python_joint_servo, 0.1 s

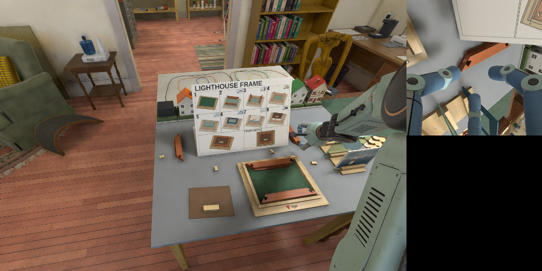R joints 36 25 110 -91 -14 103, 500 -326 103, 58 -21 -79, 57 -59 57, 42, tips 0 -29 147, 25 15 147, -25 15 147. Torso joints 260. Base. Camera 53 197 659, 69 -12 -72, -17 -99 0
arm.servo_j([0.632, 0.434, 1.926, -1.589, -0.238, 1.793])
arm.gripper.move(0.042)
arm.move_thumb(0.000, -0.029, 0.147)
arm.move_index(0.025, 0.015, 0.147)
arm.move_middle(-0.025, 0.015, 0.147)
torso.move(0.260)
base.move(0.000, 0.000, 0.000)

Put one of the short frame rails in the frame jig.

arm.servo_j([0.658, 0.504, 1.838, -1.581, -0.326, 1.926])
arm.move_index(0.026, 0.015, 0.147)
